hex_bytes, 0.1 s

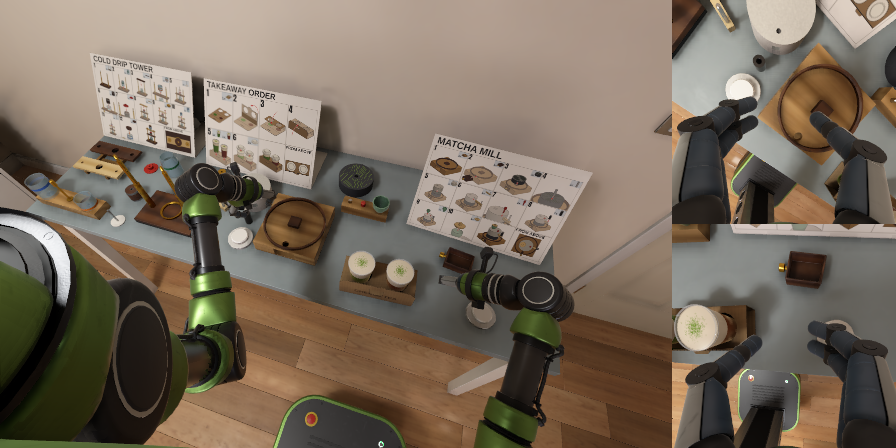R 305 752 329, 2 90 45, 98 7 -17, 50, tips 0 -33 145, 12 34 146, -12 33 146. L -226 736 554, -1 94 33, 95 -10 30, 57, tips 0 38 145, 12 -37 147, -12 -37 147. Base. Camera 910, 0 83 56, 100 0 0

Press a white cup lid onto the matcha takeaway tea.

7C08D081178E7569348A880080080080080080080080080085E72A8A18757246E58A8800800800800800800800800800800800800
